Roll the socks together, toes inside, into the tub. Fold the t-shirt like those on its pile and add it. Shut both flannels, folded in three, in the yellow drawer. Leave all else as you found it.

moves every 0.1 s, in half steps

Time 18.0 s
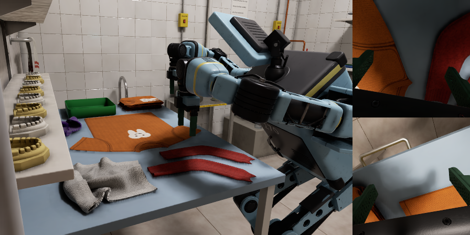C516 R502565575499600500531500405110e558520628 L513575478500600501532500405110e551531412

hold
R500498500 L500498500
R500490500e502488500 L500490500e502496502
R500482500e504476499 L502482500e502490502
R502474500e506464499 L502474500e503482503
R502470500e506458499 L500468500e505476505
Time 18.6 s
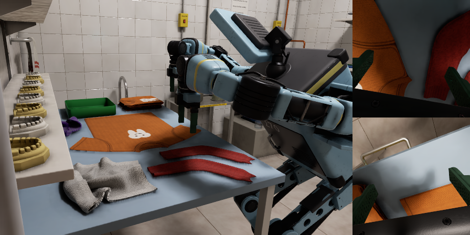C516 R503561575499600500531500405110e559516628 L513572478500600500532500405110e552529413

R500460500500500502500e507448497 L500460502e507466506
R500456500e507444495 L500458500e509462506
R500448500e508440493 L500448500500500502500e509458506
R500450498e505444495 L500450500e507460506
R500452500e505444495 L500452500e507460506
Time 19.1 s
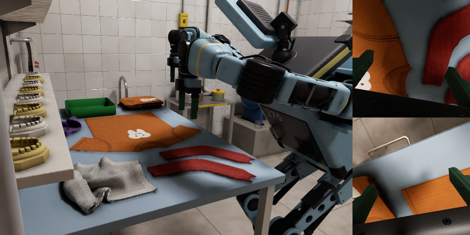C516 R503549575498600500531500405110e561501626 L513559478500600500532500405110e554518414

R500456500e505446495 L500456500e507458506
R500460500e505452497 L500460500e507460506
R500462500e503456497 L500464500e505464505
R498464500e503456497 L500464500e505464505
R498460500e503456497 L500460500e505464505
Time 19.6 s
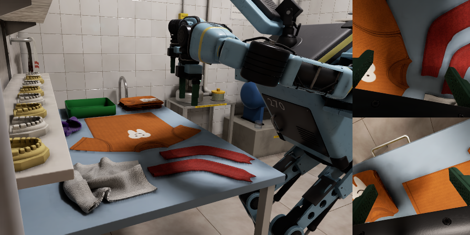C516 R502538575498600500531500405110e562488625 L513548479500600500532500405110e556508416

R500460500e503456497 L498460500e505462505
R500460500e504456499 L498460500e505462505
R500460500e503454497 L500458500e505460503
R500458500e505454497 L500458500e505460503
R500460500e503456497 L500460500e505462503
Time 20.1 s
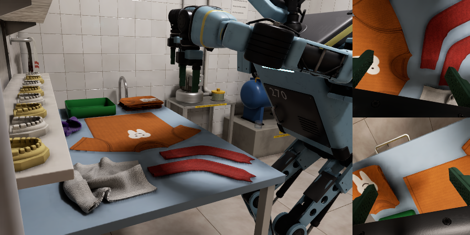C516 R502526575498600500531500405110e563475624 L513537478500600500532501405110e557497417

R500460498e502458498 L500462500e505462503
R500460498e502456498 L500460500e505460503
R500458500e505452497 L500458500e505458505
R500458500e505454497 L500458500e505458505
R500460500e504456499 L500460500e505460505
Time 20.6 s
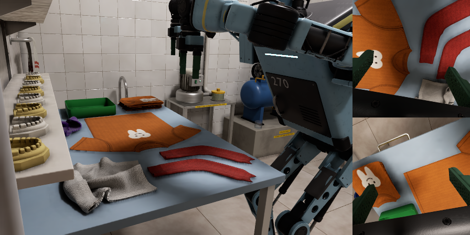C516 R503515575498600500531500405110e563463624 L513526478500600500532500405110e559486418

R500458500500500502500e504454499 L500456500e507458506
R500454500e507450497 L500454500e507454506
R500456500e505450497 L500456500500500502500e509454506
R500458500e503450497 L500458500e509454506
R500454500e505446495 L500454500e510452508
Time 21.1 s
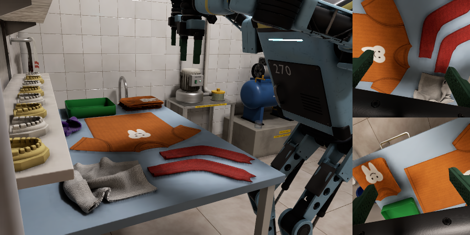C516 R503503575498600499531500405110e565450623 L513514478499600500532500405110e561474420

R500456500e505448495 L500456500e510454508
R500458500e505448495 L502458500e512456509
R500458500e505446495 L500458500e514454511
R500456500e508444493 L500456500e516450512
R500460498e508446493 L500460500e517454514
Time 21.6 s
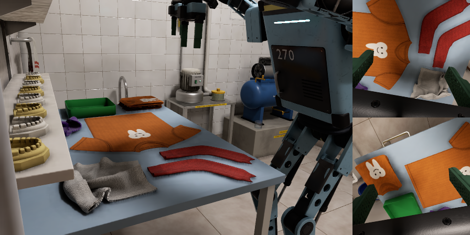C516 R503491575497600499531500405110e566435621 L513502478499600500532500405110e564461422

R500466498e506448493 L500466500e517458516
R498470500e506448491 L500470500e521460519
R498478500e504452491 L500480500e521466519
R498486500500500498500e502468492 L500488500500500498500e515478516
R498498500e497488493 L498500500e506494511
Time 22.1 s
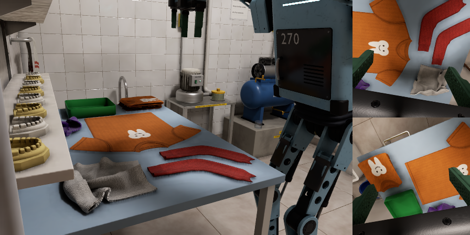C516 R503484575498600500531500405110e567423618 L513495478499600500532500405110e570452427

R498504500500500498500 L498506500500500498500
hold
hold
hold
hold
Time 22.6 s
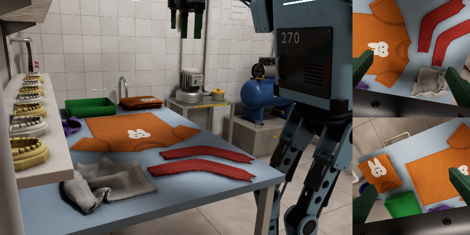C516 R502485575499600500531500405110e566423618 L513496478500600500532500405110e569453427

R487498483 L533498480500502498500
R475500464 L565500463501504494500
R471498453 L580502452502504492500
R469498453500500502500 L584500452502504492500
R470498457 L583500456502506492500
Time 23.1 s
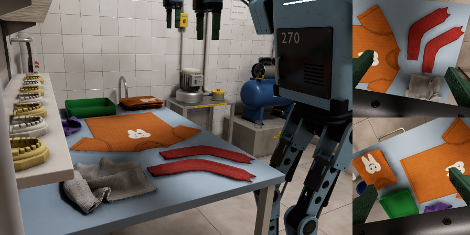C516 R496485567499600500531500405110e560420610 L528496469505600501529500404110e574454411

R470500459 L583500456502506492500
R470500459498500502500e469504465 L581502456502504492500
R470498457e469514473 L579502454502504492500
R472498457500498502500e467518472 L581500454502506492500
R470500457e467518471 L583500454502506492500e554480438
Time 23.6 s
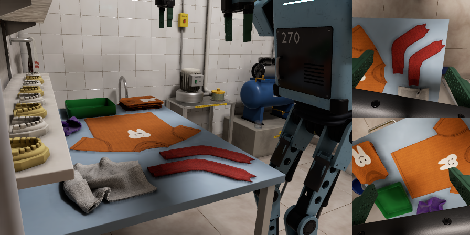C516 R488485555498600499532500405110e551422600 L550497457511599503524500403110e585456392

R470502457e468520469 L583502456502504492500e558476441
R470498459e470520469 L581500456502504492500
R470500459e473522466 L581502456502504492500
R472500457498500502500e473522466 L579502456502504492500
R472502457e473524466 L579502454502506492500
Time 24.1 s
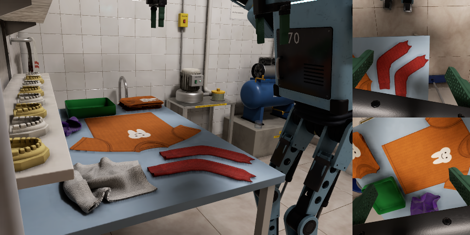C516 R480486544498600499532500405110e542428591 L571498445517598504521500402110e600455377

R472494459e475520462 L574498459501506494500
R483506476e481518473 L549504474
R493498492
hold
L499500504
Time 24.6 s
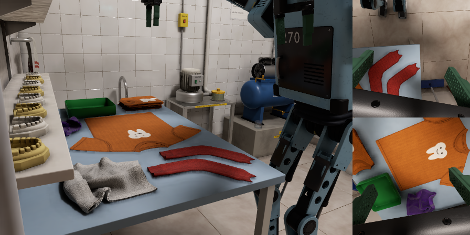C516 R476486539497600499532500405110e539431585 L582498439520598504518500402110e609455372

hold
hold
R500496498
hold
hold
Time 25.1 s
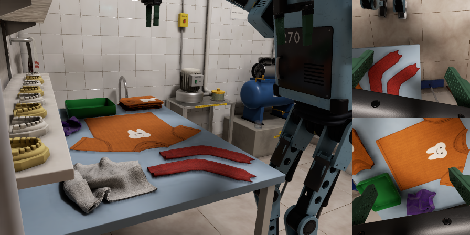C516 R476485539497600499532500405110e539431585 L582498440520598504518500402110e609455372

hold
hold
R500498500
R501496504
R500492508500502502500
R501488513497502503500
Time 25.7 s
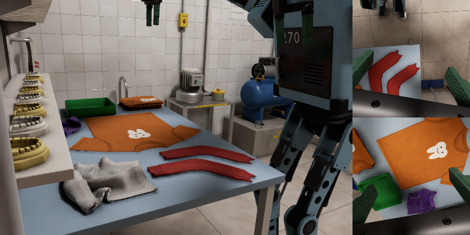C516 R476484540496600498531499405110e539430586 L582498440520598504518500402110e609455372

R503486517497504503500
R504482521498504502500e517484518
R503480525495504503500e516482520
R504476529495504503500e521484527
R505474532493506503500e522484529
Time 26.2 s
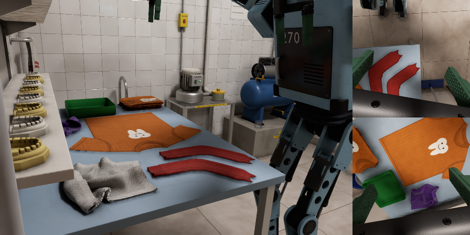C516 R477479546493600494527497404110e543427592 L582498440520598504518500402110e609455372

R509474535493508505500e523484534
R510474539491508504500e529484537 L500502500500500498500e500498500
R512472539489506504500e532484540 Le496504499
R514474542489508504500e536488542
R517470543487508503500e537490545 L500498500
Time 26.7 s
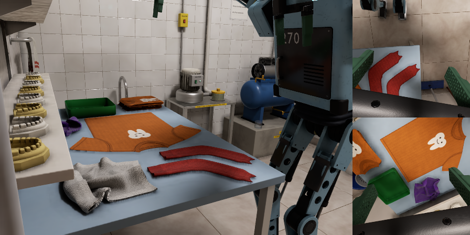C516 R480472557488598485521488403110e552423602 L582498440521598504518500402110e609456372

R522472541485508503500e541492548
R524478540483508503500e544498550
R527478538481508504500e546502553
R529486535479508502500e544510552
R532484531479508502500e546512551
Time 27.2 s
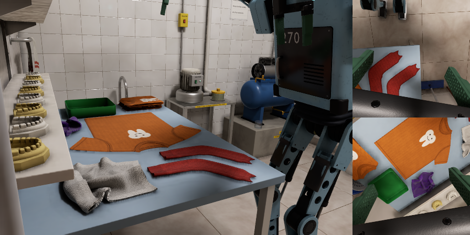C516 R488466567484594469514471405110e564423616 L582498440521598504518500402110e609456372

R533488526477506501500e546518551
R535490520473504500500e544526550
R536494512471504500500e545530548
R538498504469502500500e541536546
R538498496467500499500e539544545
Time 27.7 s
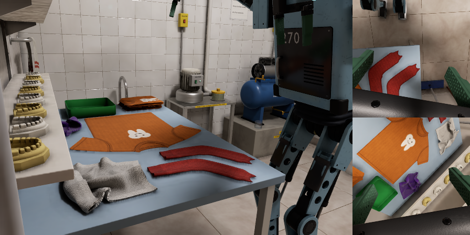C516 R498464570482582446512448416110e576430629 L582498440521598504518500402110e609456372

R537500491467498499500e530550539
R534504487467498499500e525556536
R530510484468498497500e518564532
R522516482470498496500e509568526
R512532484475500495500
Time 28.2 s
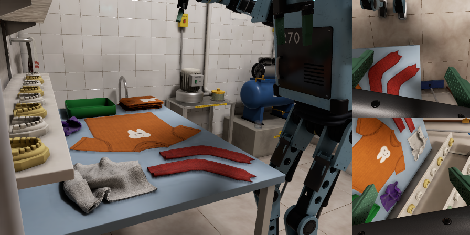C516 R505467565484564425511425435110e582446639 L582498440521598504518500402110e609456372

R500546482479500493500e489586514
R489558477483500492500e477592503
R478574469488502491500e465596491
R473588455492500490500e453592480
R470590440498498491500e444584467
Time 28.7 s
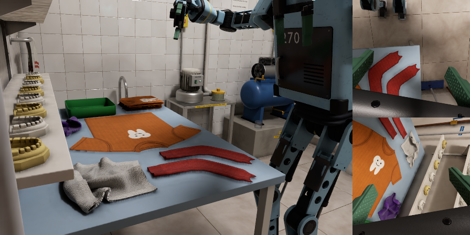C516 R501486555489554417506417445110e575471638 L582498440521598504518500402110e609456372

R471582426503494495500e439572458
R478588411508492493500e433564449
R483572400511490498500e433550441
R489566391514488501500e431540432
R496556387516486503500e432526428
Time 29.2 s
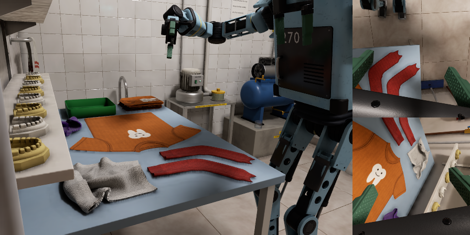C516 R496506529498562422510422438110e556487624 L582498440520598504518500402110e609455372

R500550385517484506500e432516424
R504540386518484512500e435506421
R507530389521484517500e441494420
R510524394521484519500e446486417
R513518402521484519500e452478418
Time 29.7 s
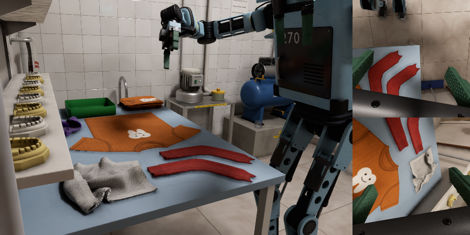C516 R498515498501575434530437428110e539487602 L582498440521598504518500402110e609455372

R513516409522486521500e458472421
R512512417521486525500e463468425
R510508424521486527500e470464428
R508502434519488527500e476462431
R507500440518488528500e481460435
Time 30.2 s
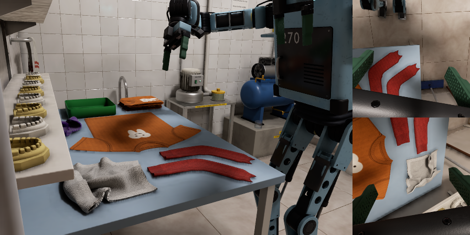C516 R500517478489586449551461423110e530478581 L582498440521598504518500402110e609455372

R505500448517490526500e486462440
R502496453515490526500e489460445
R501496459513492525500e494462452
R501494465511492523500e495466456
R500490471510492522500e498468461
